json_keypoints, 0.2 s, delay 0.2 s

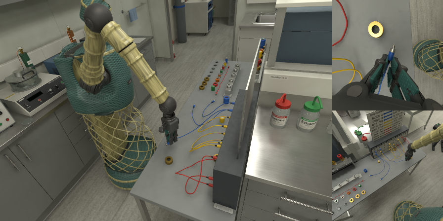R 621 -412 72, -1 -3 -100, -82 58 -1, 11. Camera 915 -1163 875, -30 74 -60, 95 28 -12
{"arm": {"points": [622.7, -409.2, 192.3, 634.2, -421.5, 72.4, 608.5, -403.3, 72.2]}}

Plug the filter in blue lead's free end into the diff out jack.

{"arm": {"points": [665.3, -371.6, 244.7, 675.5, -378.4, 124.9, 655.6, -376.6, 124.8]}}
